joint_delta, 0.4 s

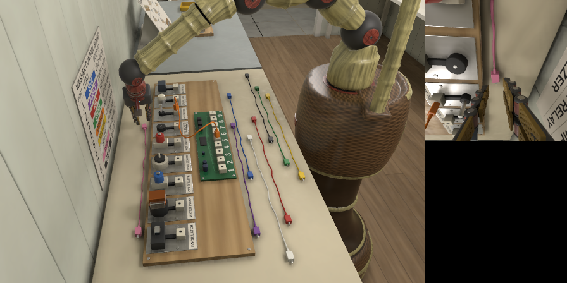R joints -21 50 29 46 -31 60 108, 788 158 54, 14 -42 -90, 94 34 -1, 27. Torso joints 274. Base. Camera 344 1218 807, 13 -78 -62, -99 -15 -1

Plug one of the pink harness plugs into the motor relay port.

R467494521507405509573500 B500500500
